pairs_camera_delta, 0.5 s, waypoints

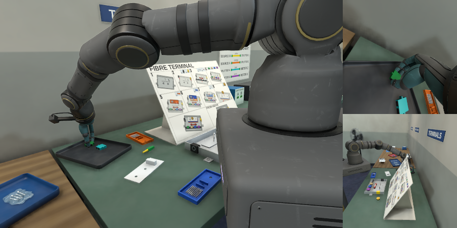R -300 103 709, 5 96 28, -22 -26 94, 21, tips 13 21 105, 20 55 105, 5 55 105. Base. Camera 292, -5 -96 -27

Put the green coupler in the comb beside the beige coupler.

position x=+14 y=-55 z=-20 rotation rx=+0.3 ry=+5.2 rz=+1.4 grip=-15 thumb thumb_x=+1 thumb_y=+17 thumb_z=-5 index index_x=-1 index_y=-8 index_z=-3 middle middle_x=+0 middle_y=-7 middle_z=-2 | base forward=+0 left=+0 turn_left=+0.0
